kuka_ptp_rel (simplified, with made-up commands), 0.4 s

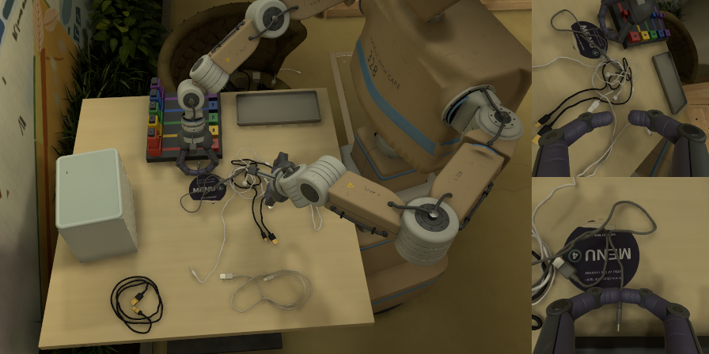R joints 93 -6 -146 34 -17 45 -173, 581 -68 -1, 12 39 -91, 95 -30 0, 0, tips 0 -7 129, 0 6 130. L joints 98 38 -95 99 -50 20 -142, 429 91 132, 1 -64 -76, -53 -65 54, 17, tips 0 17 130, 0 -16 130. Torso joints 397. Base. Camera 685 730 1124, -20 -53 -82, -94 34 1

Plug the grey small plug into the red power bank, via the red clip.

R: PTP_REL {A1 0.78, A2 0.27, A3 0.22, A4 0.95, A5 -0.21, A6 -0.16, A7 0.07}
R: SET_thumb({thumb_x 0.0, thumb_y 0.7, thumb_z -1.1})
R: SET_index({index_x 0.0, index_y -1.0, index_z -2.1})
L: GRIP(17.0)
